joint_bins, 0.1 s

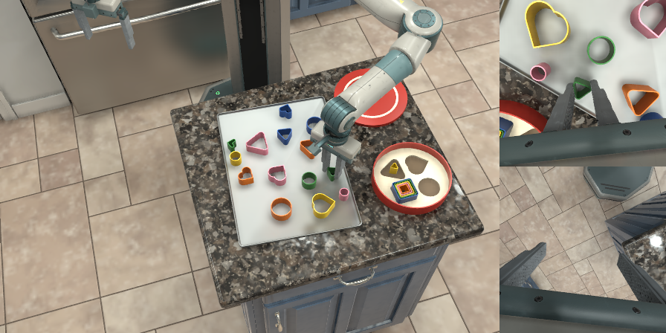R joints 103 50 -83 126 107 -98 77, 469 -230 235, 0 0 -100, 0 100 0, 128. L joints 76 65 -82 95 -96 86 11, 588 479 33, 0 0 -100, -32 -95 0, 29. Torso joints 764. Base. Camera 1483 633 1481, -49 -22 -84, -33 94 -6

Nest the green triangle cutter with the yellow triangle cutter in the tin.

128 128 128 128 128 128 128 255 129 128 129 129 129 130 128 47 128 128 128 128
